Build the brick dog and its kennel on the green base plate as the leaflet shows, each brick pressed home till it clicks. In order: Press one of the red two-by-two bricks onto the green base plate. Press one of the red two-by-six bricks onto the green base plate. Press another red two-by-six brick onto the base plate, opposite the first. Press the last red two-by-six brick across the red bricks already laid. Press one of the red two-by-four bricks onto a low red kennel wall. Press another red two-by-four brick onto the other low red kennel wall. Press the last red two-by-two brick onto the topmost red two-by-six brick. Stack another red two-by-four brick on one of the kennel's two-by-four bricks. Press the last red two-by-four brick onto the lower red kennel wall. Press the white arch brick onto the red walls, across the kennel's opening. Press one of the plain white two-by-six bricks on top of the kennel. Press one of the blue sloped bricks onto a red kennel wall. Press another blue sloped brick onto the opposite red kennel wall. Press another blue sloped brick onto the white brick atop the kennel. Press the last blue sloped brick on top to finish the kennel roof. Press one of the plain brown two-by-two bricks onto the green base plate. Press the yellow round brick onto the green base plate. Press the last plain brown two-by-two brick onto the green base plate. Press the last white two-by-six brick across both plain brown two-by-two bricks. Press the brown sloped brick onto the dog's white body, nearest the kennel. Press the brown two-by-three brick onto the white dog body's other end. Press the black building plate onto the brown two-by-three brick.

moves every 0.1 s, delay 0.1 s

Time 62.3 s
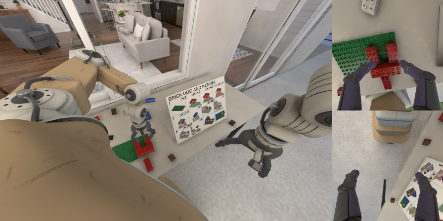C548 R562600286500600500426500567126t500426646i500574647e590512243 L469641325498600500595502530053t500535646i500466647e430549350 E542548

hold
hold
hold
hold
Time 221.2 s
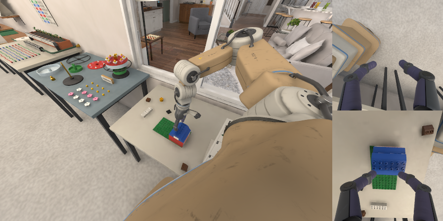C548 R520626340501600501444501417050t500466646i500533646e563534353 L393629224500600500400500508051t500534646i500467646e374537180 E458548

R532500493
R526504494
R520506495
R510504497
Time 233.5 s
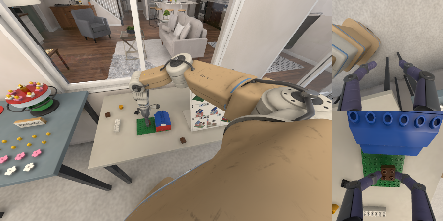C548 R470647359501600499519499402024t500479645i500521646e514550343 L393629223500600500400500508051t500534646i500467646e374537180 E458548

R502507500
hold
hold
hold
hold
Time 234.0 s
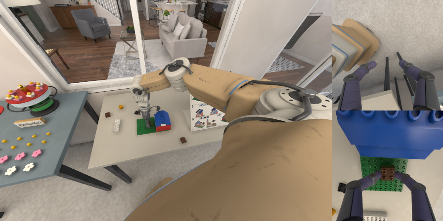C548 R470652360501600500519499402024t500479645i500521646e513553342 L393629223500600500400500508051t500534646i500467646e374537180 E458548

R503499500
R504499500
hold
hold
hold
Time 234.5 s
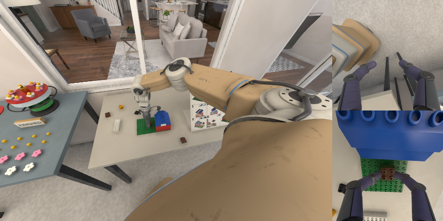C548 R471652360500600500519500402024t500479645i500521646e514553342 L393629223500600500400500508051t500534646i500467646e374537180 E458548

R499500496500501500500e497505499
R497502493499502499500
R498503494
R500503498
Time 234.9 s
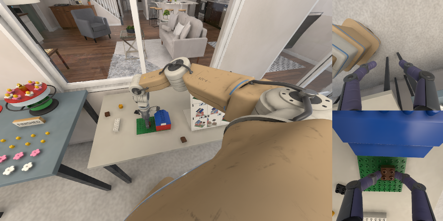C548 R469651358501600499518499402024t500479645i500520646e513553342 L393627223500600500400500508051t500534646i500467646e374536179 E458548

R502504499
R502503499
R502502499
R502501499
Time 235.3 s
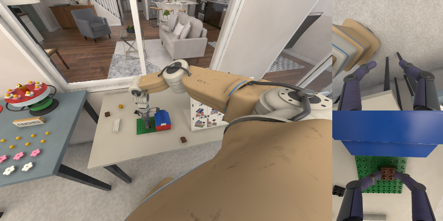C548 R469653358502600499517498402024t500479645i500521646e511555341 L393628223500600500400500508051t500534646i500467646e374536180 E458548

hold
R502500499
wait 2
R502503499
R502506499
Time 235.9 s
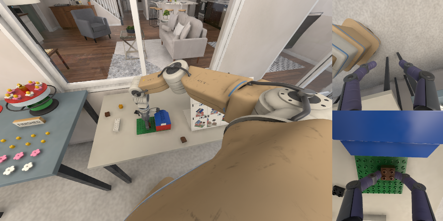C548 R469653358501600499518499402024t500479645i500521646e511555341 L393628223500600500400500508051t500534646i500467646e374536180 E458548

R503506499
hold
hold
R503505499
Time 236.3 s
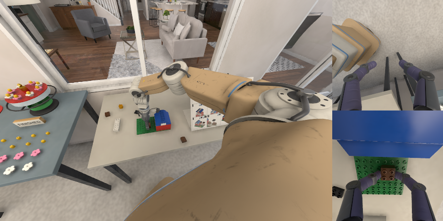C548 R469654358501600499518499402024t500480644i500521645e511556340 L393628224500600500400500508051t500534646i500467646e374536180 E458548

R503507498
Rt500527488i500459477
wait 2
R502502499t500515495i500477492
R502498499t500501500i500499500
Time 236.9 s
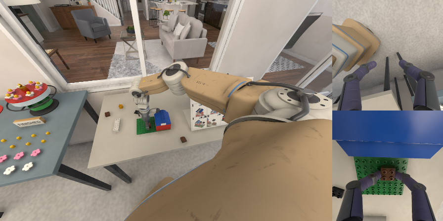C548 R469655359501600499517499402024t500480644i500521645e511556341 L393628224500600500400500508051t500534646i500467646e374536180 E458548

R502498499t500498500i500502500
R502497499t500496500i500503500
R502491499t500493500i500506500
R502485499t500492500i500507500
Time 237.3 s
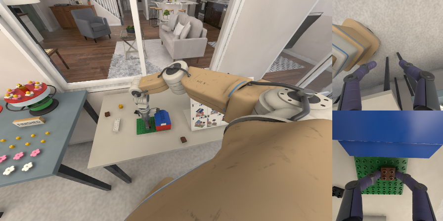C548 R469654358502600499518498402029t500477645i500523646e511555340 L393628223501600500400501508051t500534646i500467646e374536180 E458548

R502482499t500495501
R502482499i500503501
R502488499
hold
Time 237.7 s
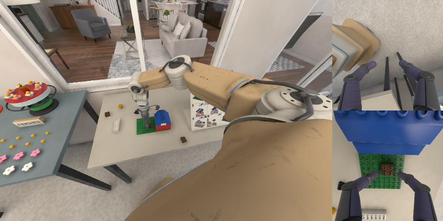C548 R470647358501600499517499402044t500470646i500530646e513551343 L393628223500600500400500508051t500534646i500467646e374536180 E458548

hold
hold
B501500502
B504497511
R501499500 B507494524
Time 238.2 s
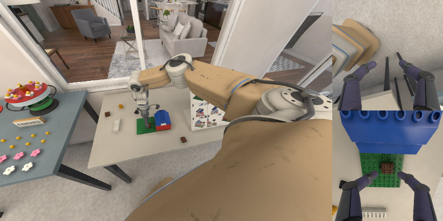C548 R470646358501600499517499402044t500470646i500530647e513550343 L393628223500600500400500508051t500534646i500467646e374536180 E458548

B511492537
B515489548
B518487557
B520485565
